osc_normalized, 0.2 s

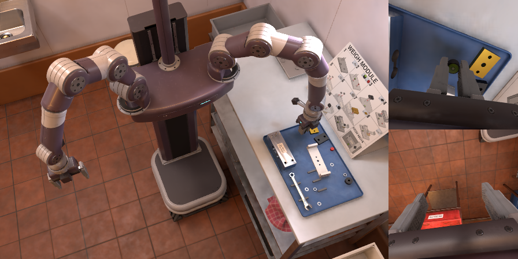R 240 -499 243, 0 0 -100, 0 100 0, 94. L 304 482 50, 0 -1 -100, -13 99 -1, 20. Base. Camera 909 -225 1496, -48 15 -87, 37 93 -4

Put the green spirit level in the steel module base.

[-0.002, -0.001, 0.000, 0.000, 0.000, 0.000, -1.00, -0.247, 0.076, 0.059, -0.004, -0.002, 0.035, 0.67, 0.000, 0.000, 0.000]
